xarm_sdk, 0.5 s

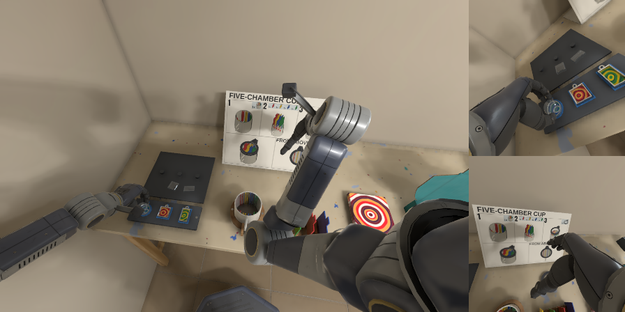R 456 -281 1096, 27 25 -93, 64 -77 -2, 96, tips 15 -12 123, 21 106 124, 4 106 125, -13 107 122, -28 104 102. L 493 213 849, 0 0 -100, -93 36 0, 29, tips 15 -25 124, 24 -69 125, 7 -68 126, -10 -42 57, -22 -41 52. Base. Camera 107 -18 1517, 61 -16 -78, -25 -97 0
right.set_servo_cartesian([455.9, -281.0, 1096.3, -178.5, -21.8, 38.9])
right.set_gripper_position(850)
right.move_thumb(14.9, -12.0, 123.1)
right.move_index(21.1, 105.6, 124.2)
right.move_middle(3.9, 106.3, 125.3)
right.move_ring(-12.6, 106.7, 121.6)
right.move_little(-28.2, 104.4, 102.2)
left.set_servo_cartesian([493.0, 213.1, 849.3, 179.9, 0.1, -111.2])
left.set_gripper_position(255)
left.move_thumb(15.4, -24.7, 124.3)
left.move_index(23.7, -68.5, 125.5)
left.move_middle(6.6, -68.5, 125.6)
left.move_ring(-10.1, -42.0, 57.2)
left.move_little(-21.8, -41.5, 51.7)
base.move(0.0, 0.0, 0.0)

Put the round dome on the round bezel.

right.set_servo_cartesian([456.0, -280.9, 1096.4, -178.4, -21.9, 38.9])
left.set_servo_cartesian([493.6, 212.6, 842.8, 180.0, 0.1, -111.3])
left.set_gripper_position(125)
left.move_thumb(15.9, -33.1, 123.0)
left.move_index(23.7, -64.3, 124.5)
left.move_middle(6.5, -64.5, 124.4)
left.move_ring(-10.6, -41.4, 57.8)
left.move_little(-21.5, -41.5, 51.6)
base.move(-0.2, -0.1, 0.0)
